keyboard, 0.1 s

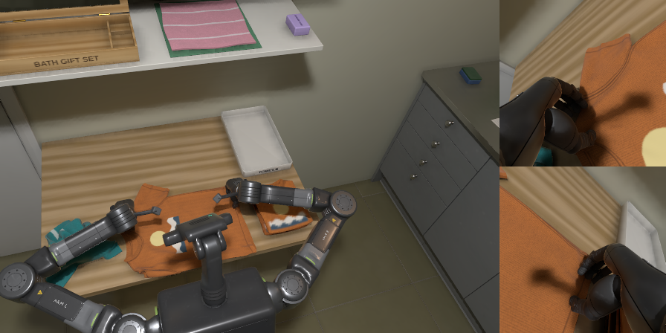R 48 1228 841, -1 100 2, -31 -2 95, 36, tips 15 22 124, 21 73 125, 4 74 125, -13 72 122, -28 73 109. L -300 1228 730, 0 100 2, 31 2 -95, 38, tips 15 -21 124, 21 -73 125, 4 -74 125, -13 -72 122, -28 -74 109. Base. Camera 1244, 7 77 63, 100 -9 0

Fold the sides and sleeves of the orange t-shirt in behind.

R> f1 x17 thumb 0 3 -1 index 0 -2 0 middle 0 -1 0 ring 0 -1 0 little 0 -1 0 L> x15 thumb 0 -3 -1 index 0 2 0 middle 0 2 0 little 0 1 0
